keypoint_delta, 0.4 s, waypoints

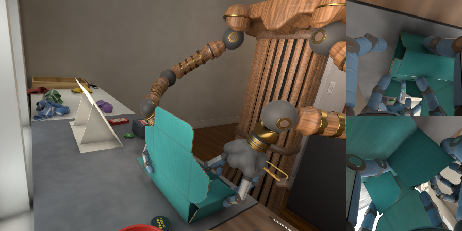R 40 405 686, 44 57 -69, 32 -82 -48, 83, tips 0 -43 179, 91 1 179, 0 60 179, -91 0 180. L 206 381 545, -27 93 23, 3 25 -97, 96, tips 0 60 180, 55 0 179, 0 -56 179, -56 -6 179. Base. Camera 1323, 3 29 96, 99 -11 0

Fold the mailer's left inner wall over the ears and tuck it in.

R512500504518496510526504523t500501500i491501501m500500500r502500500 L544501542507496508480503475t500494498i500500500m501500500r502506500 B500500500
